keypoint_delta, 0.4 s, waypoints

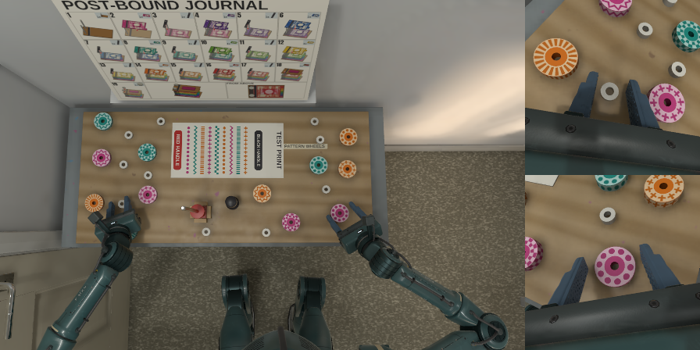R 235 1139 38, -36 69 62, 87 1 50, 67. L -410 1140 65, -25 69 68, 94 0 35, 37. Base. Camera 1185, 1 99 13, 100 -1 0

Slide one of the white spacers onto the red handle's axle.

R500500500 L500515501465500486534500512
